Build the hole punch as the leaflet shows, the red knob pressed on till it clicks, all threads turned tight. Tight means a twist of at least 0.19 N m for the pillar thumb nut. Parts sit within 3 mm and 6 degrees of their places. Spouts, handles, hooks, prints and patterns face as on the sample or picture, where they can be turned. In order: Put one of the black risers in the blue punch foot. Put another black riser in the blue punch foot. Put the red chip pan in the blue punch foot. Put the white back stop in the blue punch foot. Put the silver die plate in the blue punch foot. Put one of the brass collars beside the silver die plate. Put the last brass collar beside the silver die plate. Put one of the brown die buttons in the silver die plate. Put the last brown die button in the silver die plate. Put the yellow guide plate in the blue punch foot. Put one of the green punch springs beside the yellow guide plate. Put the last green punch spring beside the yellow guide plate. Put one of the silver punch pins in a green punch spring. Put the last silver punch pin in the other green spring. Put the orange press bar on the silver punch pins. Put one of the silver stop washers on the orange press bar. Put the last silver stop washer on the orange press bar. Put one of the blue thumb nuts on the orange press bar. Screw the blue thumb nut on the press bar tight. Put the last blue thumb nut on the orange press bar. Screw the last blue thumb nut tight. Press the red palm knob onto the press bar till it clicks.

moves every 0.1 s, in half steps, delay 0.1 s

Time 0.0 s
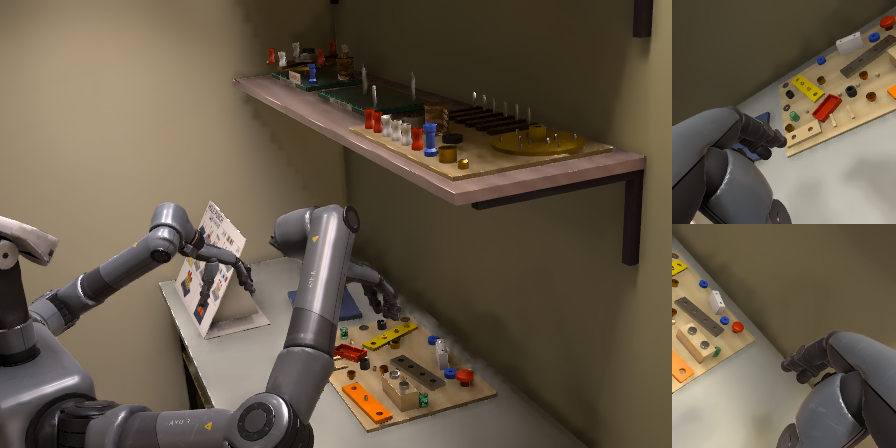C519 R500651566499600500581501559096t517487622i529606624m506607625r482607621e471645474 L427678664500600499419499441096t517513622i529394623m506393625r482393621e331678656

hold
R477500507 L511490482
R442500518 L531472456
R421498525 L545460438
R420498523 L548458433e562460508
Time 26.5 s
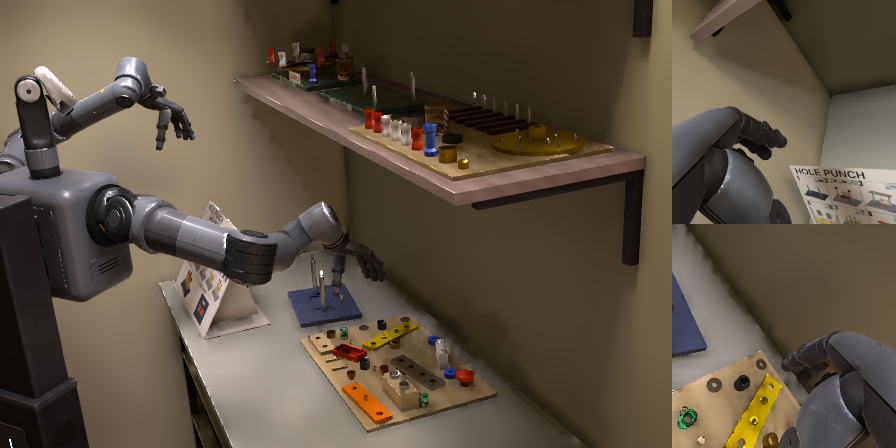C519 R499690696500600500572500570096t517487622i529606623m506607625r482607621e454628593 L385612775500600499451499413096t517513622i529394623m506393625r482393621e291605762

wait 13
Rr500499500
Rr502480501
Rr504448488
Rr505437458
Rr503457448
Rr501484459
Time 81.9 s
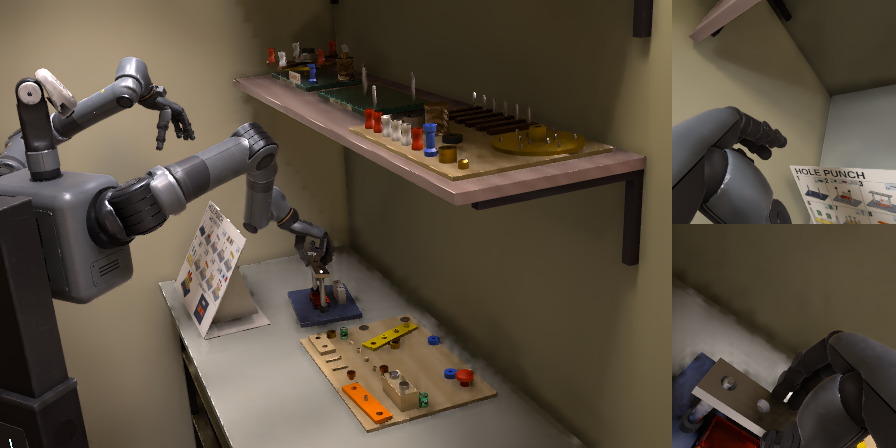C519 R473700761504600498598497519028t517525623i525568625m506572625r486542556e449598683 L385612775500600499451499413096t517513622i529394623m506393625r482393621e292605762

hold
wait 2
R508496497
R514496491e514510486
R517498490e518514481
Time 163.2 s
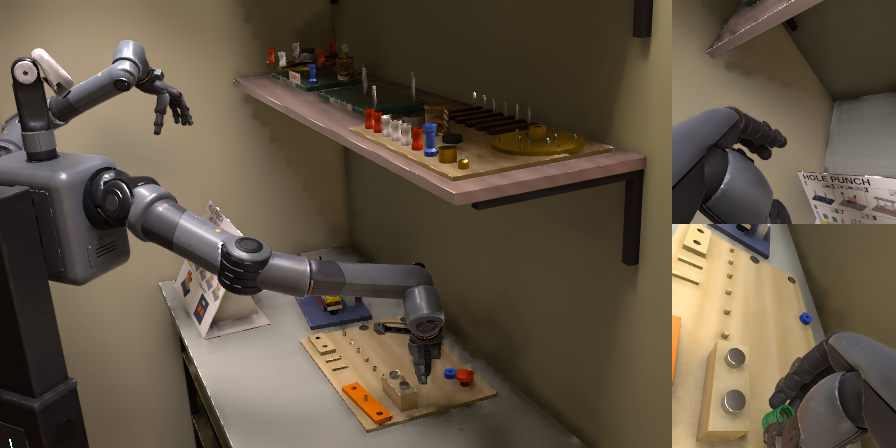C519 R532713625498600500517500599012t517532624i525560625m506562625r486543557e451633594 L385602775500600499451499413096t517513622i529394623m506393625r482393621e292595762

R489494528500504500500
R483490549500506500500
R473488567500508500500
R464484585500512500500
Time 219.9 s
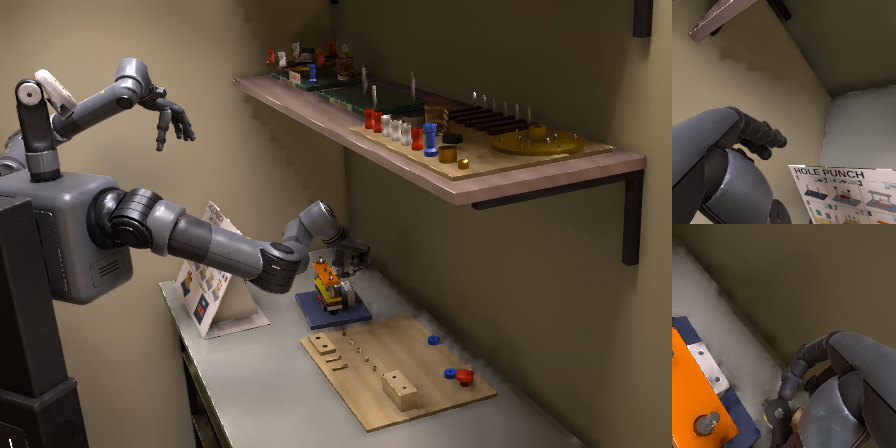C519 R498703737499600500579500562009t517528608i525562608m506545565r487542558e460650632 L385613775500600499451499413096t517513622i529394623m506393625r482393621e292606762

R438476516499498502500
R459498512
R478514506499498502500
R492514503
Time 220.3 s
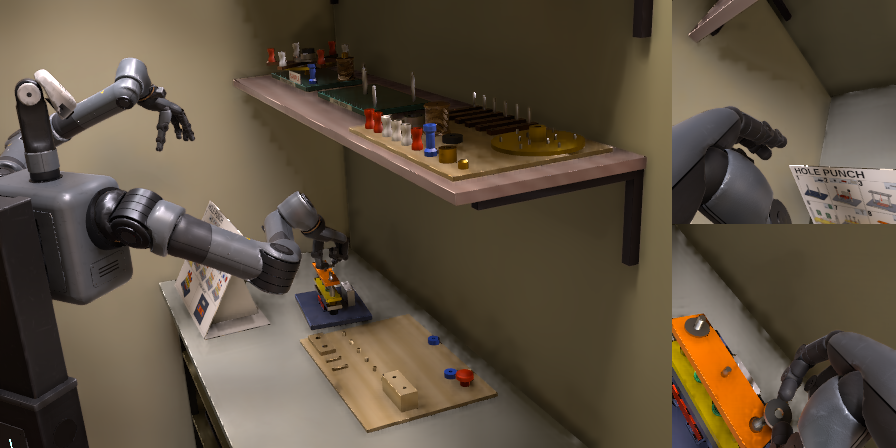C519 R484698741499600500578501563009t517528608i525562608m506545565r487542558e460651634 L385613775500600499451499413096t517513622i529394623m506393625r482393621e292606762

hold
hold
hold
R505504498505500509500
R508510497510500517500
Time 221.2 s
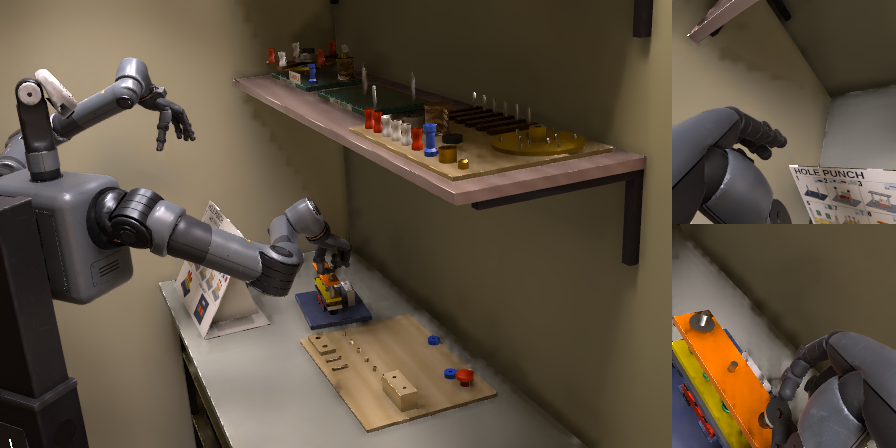C519 R484701741491599504577504563009t517528608i525562608m506545565r487542558e459652632 L385613775500600500451499413096t517513622i529394623m506393625r482393621e292606762

R498518499
R500516500
hold
R500502500
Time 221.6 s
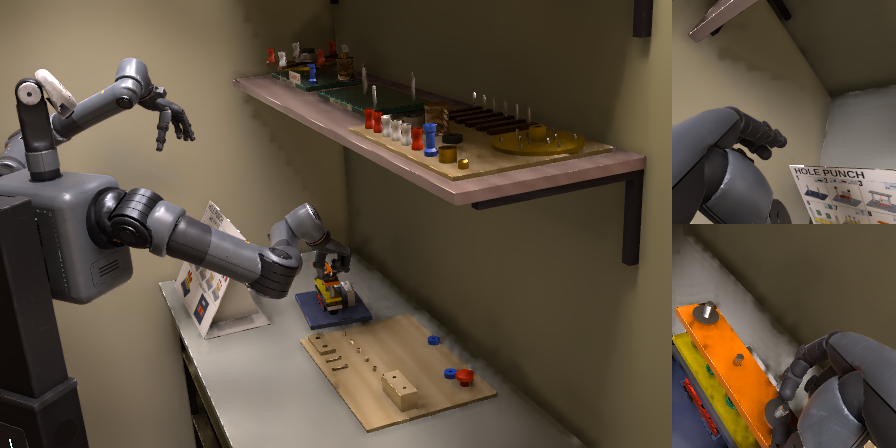C519 R484705741491599504577505563009t517528608i525562608m506545565r487542558e458653632 L385613775500600499451499413096t517513622i529394623m506393625r482393621e292606762

hold
hold
Rt501502499i500498499
R501502498t500501500i500499500
Rt500499500i500501500
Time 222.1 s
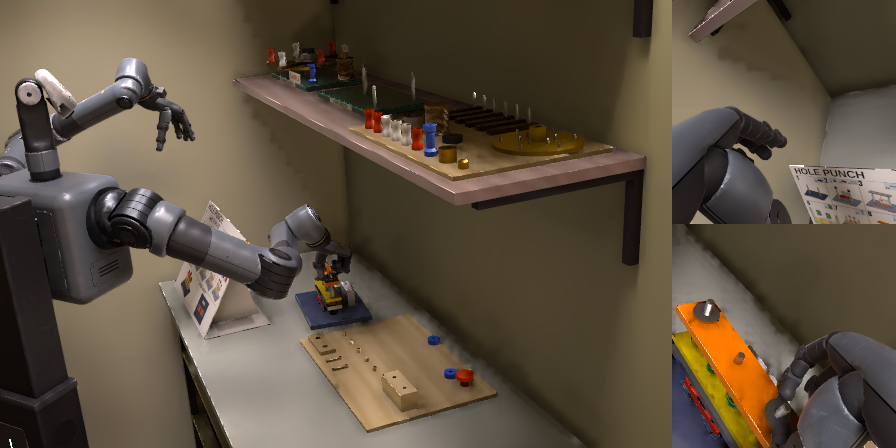C519 R484705741491599504577504563009t517528608i525562608m506545565r487542558e458653632 L385613775500600499451499413096t517513622i529394623m506393625r482393621e292606762

R500498500t500498500i500502500
R500490500t500497500i500503500
R500478500t500495500i501507500m500499504r500499503
R498466499m500500506r500499505
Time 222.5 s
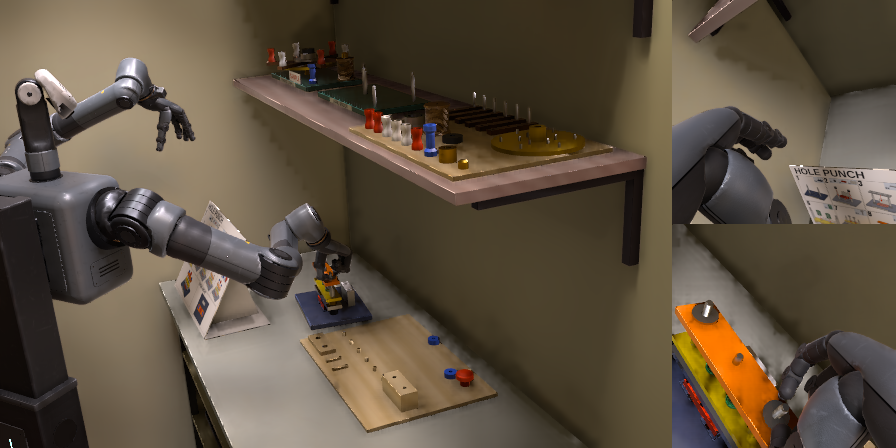C519 R484704741491599504577504563012t517526608i526565609m506545565r487542558e458653632 L385613775500600499451499413096t517513622i529394623m506393625r482393621e292606762

R498458499m500500506r500499506
R500462500m500500505r500499505
R500472500m500499504
R500486500r500500502
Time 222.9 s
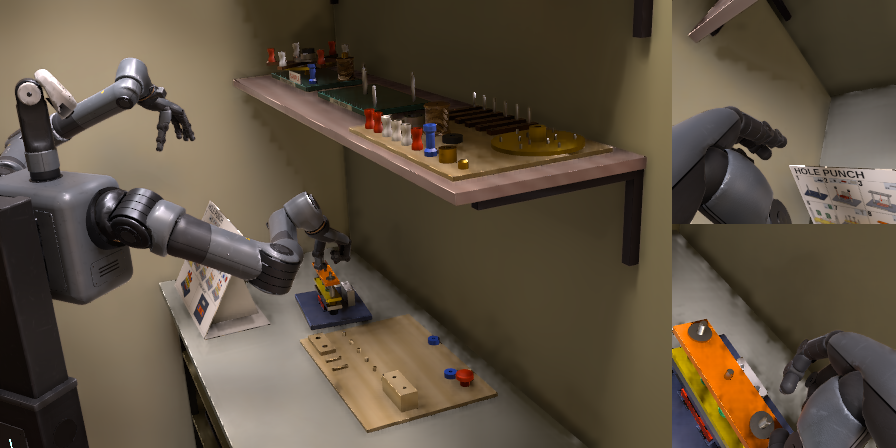C519 R484696741491599505577504563018t517522608i526570609m506544573r487540565e460651632 L385613775500600499451499413096t517513622i529394623m506393625r482393621e292606762

hold
Rr500500501
hold
Ri500500501
Rt500498504i500504506m500500505
Rt500489512i501515514m500505522
Rt500476515i502528515m500528543
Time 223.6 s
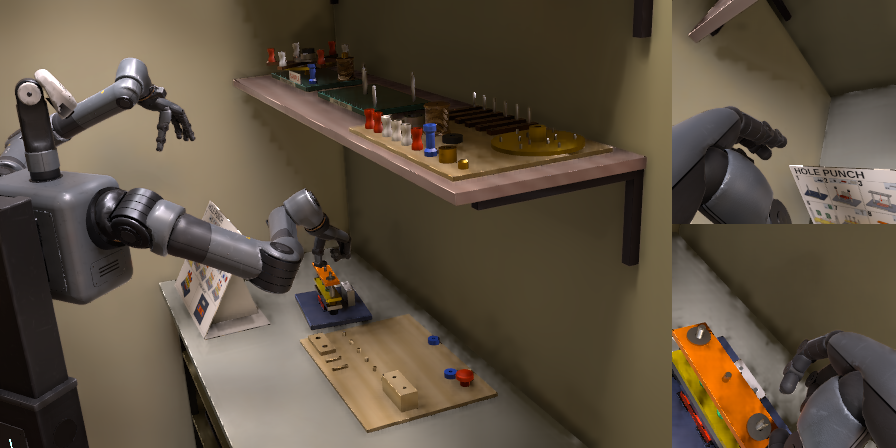C519 R484695741491599504577504563019t517522609i526571611m506543576r487540567e460650632 L385613775500600499451499413096t517513622i529394623m506393625r482393621e292606762

Rt500470510i503530508m500553544
Rt500475503m500556527
Ri501508498m500535507
Rm500518499
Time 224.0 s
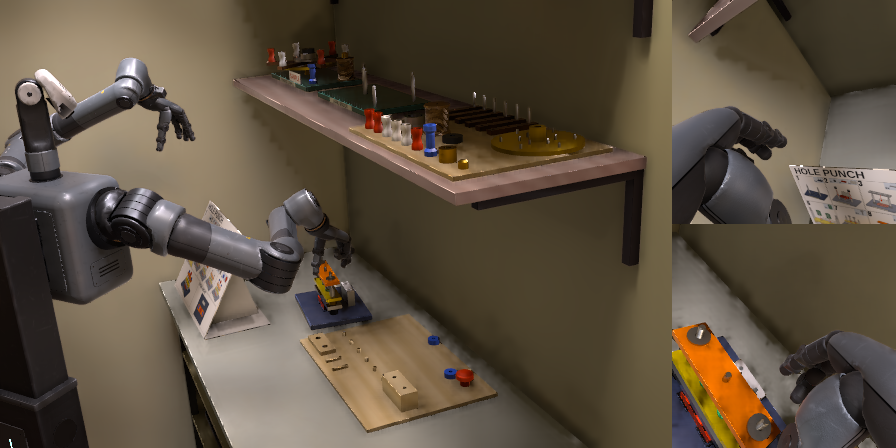C519 R484695741491599504577504563087t517492623i529604624m506589625r487540567e460650632 L385613775500600499451499413096t517513622i529394623m506393625r482393621e292606762

hold
hold
hold
hold
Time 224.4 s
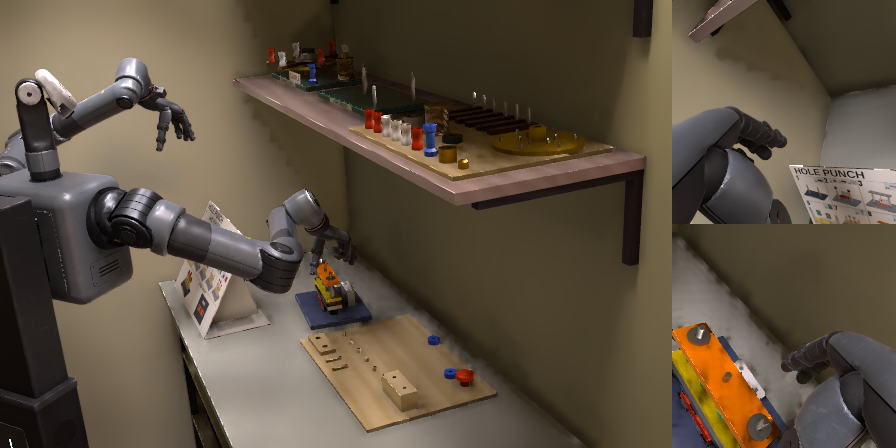C519 R484695741491599504577504563096t517487622i529606623m506607624r487540567e460650632 L385613775500600499451499413096t517513622i529394623m506393625r482393621e292606762

hold
R503488499t500511502i499491501m500495500
R509478495t500517502i499486501m500489500
R522478483500498500500t500518502i499485501m500488500
R539486468500496500500t500513500i499487500m500488500
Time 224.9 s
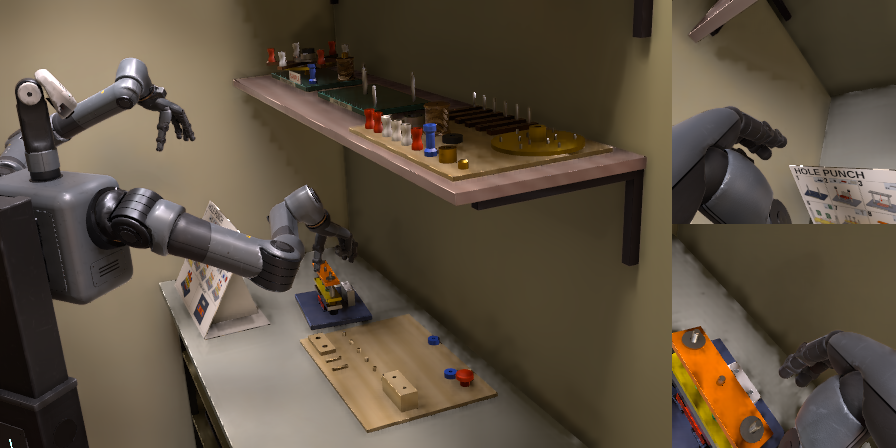C519 R486692740491599504577504563081t517499624i528595625m506599624r487540567e460649632 L385613775500600499451499413096t517513622i529394623m506393625r482393621e292606762

R558502456499494497500t500512500i499487500m500488500
R571520446499492497500t500514500i499488500m500488500
R574530443499492497500t500508500i499488500m500488500e502480462
R574534443499494497500t500504500i500495500m500488500e502480468
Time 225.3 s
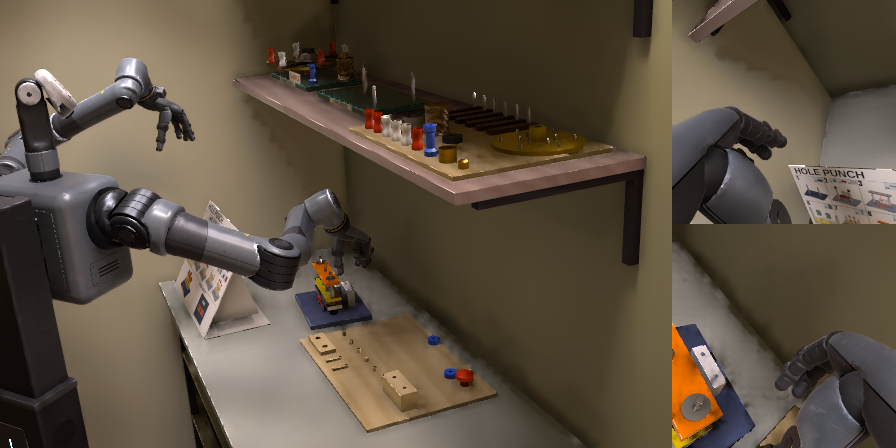C519 R499694730492600503574504567050t517515624i527579625m506585624r487540567e461645624 L385613775500600499451499413096t517513622i529394623m506393625r482393621e292606762

R576536444499494497500t500502500i500495500m500490500
R574536443499494497500t500502500m500495500
R574534443500492496500t500503500m500497500
R574534443500492496500t500501500m500499500
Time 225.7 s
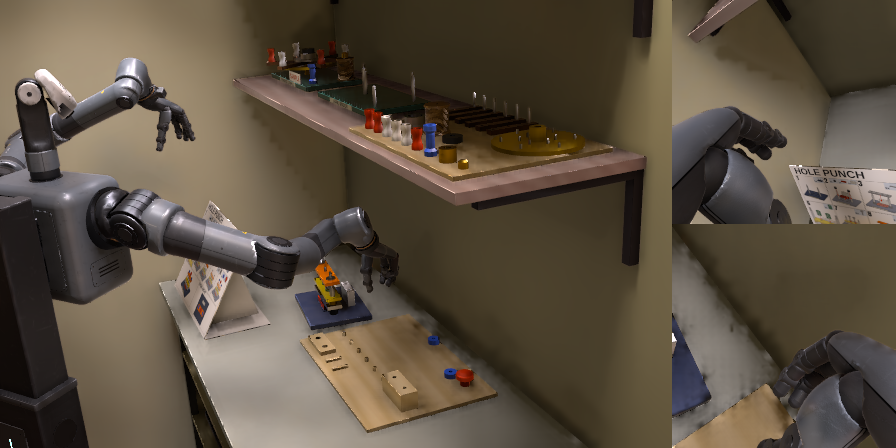C519 R514701719493600502571503570040t517518624i526574625m506574624r487540567e461642619 L385613775500600499451499413096t517513622i529394623m506393625r482393621e292606762

R574536443499494497500t500509499i500495499m500495499r500500498
R572536443497494497500t500502500i500499500m500499500r500500501
R572538443497494497500i500501500m500501500r500500501
R570540448500494496500r500500501
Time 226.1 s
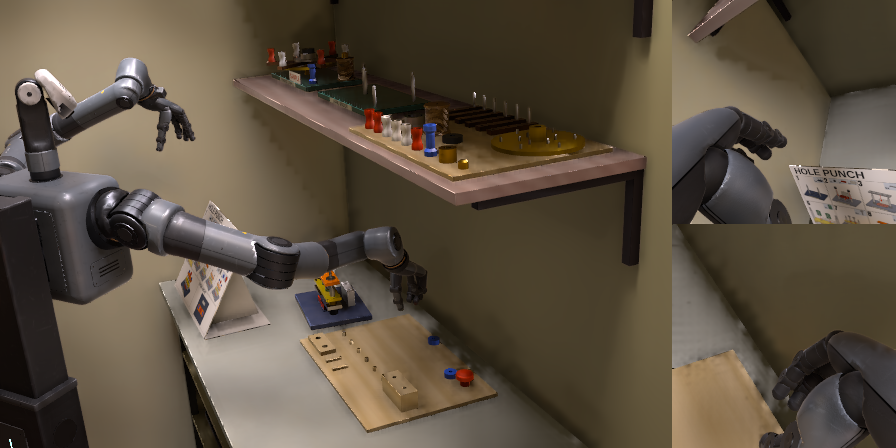C519 R533710705496600501566502575031t517523623i526571624m506571624r487540566e461642619 L385613775500600499451499413096t517513622i529394623m506393625r482393621e292606762

R558544456500494496500
R544544466499496497500
R525538480
R512528492499498497500
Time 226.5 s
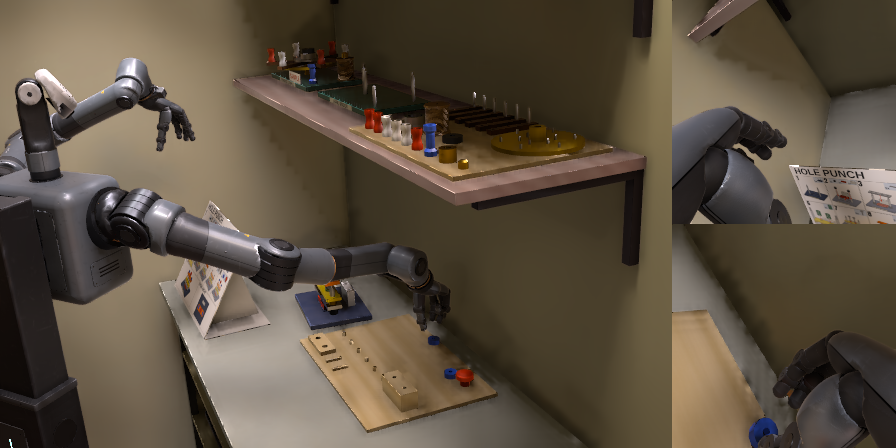C519 R544720696497600501564501577035t517521624i526573625m506573624r487540567e461646626 L385613775500600500451499413096t517513622i529394623m506393625r482393621e292606762

R503514497
hold
hold
hold
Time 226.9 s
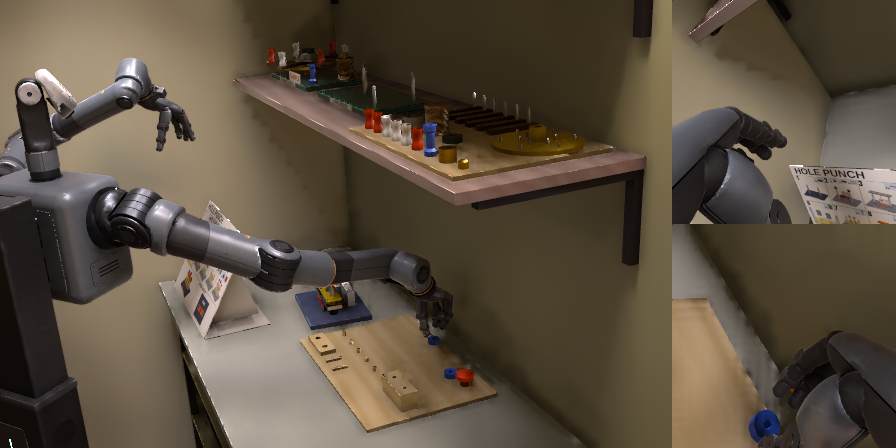C519 R545723695498600500563501577035t517521624i526573625m506573624r487540567e461648628 L385613775500600499451499413096t517513622i529394623m506393625r482393621e292606762

R500508500
R500516500
R500524500499500502500
R500530500
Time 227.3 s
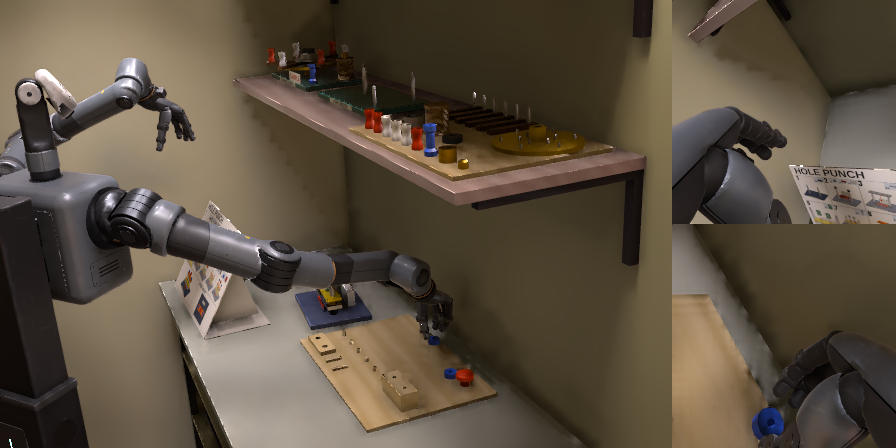C519 R545725695498600500563501577035t517521624i526573625m506573624r487540567e461648629 L385613775500600499451499413096t517513622i529394623m506393625r482393621e292606762

R500526500
R502514501
R500506500
R498502499
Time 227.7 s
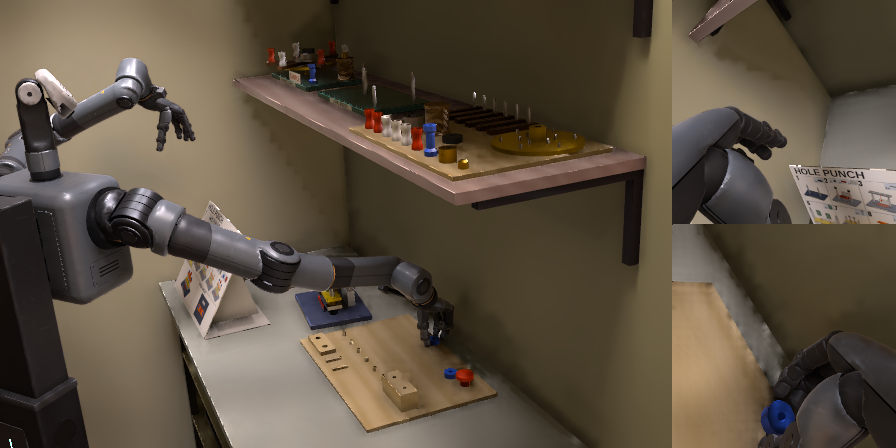C519 R546730696498600500563501577035t517521624i526573624m506573624r487540567e460650634 L385613775500600499451499413096t517513622i529394623m506393625r482393621e292606762

hold
hold
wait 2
Rt500506500i500496500m500495500
hold
